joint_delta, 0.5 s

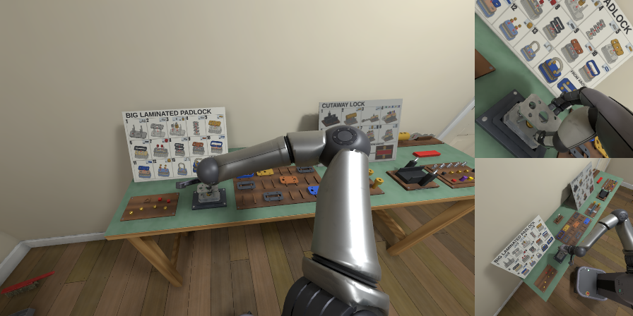R joints 133 48 44 119 -111 -66 100, 505 -168 77, 2 6 -100, 89 -45 0, 35, tips 13 17 104, 20 63 105, 6 64 105, -8 36 47. Torso joints 710. Base. Head -32 40. Camera 123 -47 543, 65 -41 -64, -53 -85 0

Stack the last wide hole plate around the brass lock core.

R473504504502472503516485t502522494i499487498m499489497r500500500 B500500500 E501500
